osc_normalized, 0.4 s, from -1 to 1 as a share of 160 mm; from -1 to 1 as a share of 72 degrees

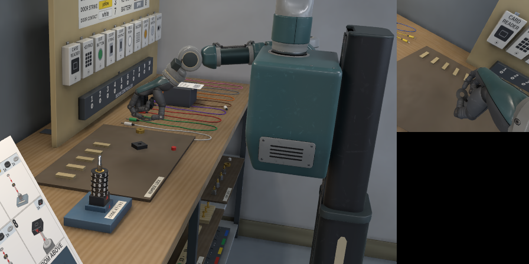R 451 -376 112, 2 26 -96, 100 4 3, 16, tips 17 21 107, 18 62 109, 6 44 67, -10 41 60, -22 41 54. Base. Camera 16 1088 605, 17 -93 -32, -98 -20 6

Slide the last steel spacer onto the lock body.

[-0.023, 0.574, 0.143, -0.002, -0.001, 0.224, 0.97, 0.003, 0.007, 0.000, 0.000, 0.000, 0.000, 0.000, 0.007, -0.013, 0.001, 0.005, -0.008, -0.004, 0.000, -0.015, 0.000, 0.000, 0.000]
